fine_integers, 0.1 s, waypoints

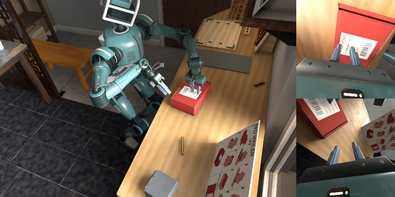R 446 -174 173, 72 0 -70, 67 -26 69, 40. L 558 -29 105, 7 0 -100, -100 1 -7, 27. Base. Camera 955 -978 1145, -43 53 -73, 83 54 -10
44622,-17441,17309,20094,15357,8527,4007,55836,-2900,10516,-21753,21892,-757,2717,0,0,0

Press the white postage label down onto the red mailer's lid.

44621,-17473,17303,20090,15324,8525,4007,52146,-2843,10857,-22094,22234,36,2800,15,0,1
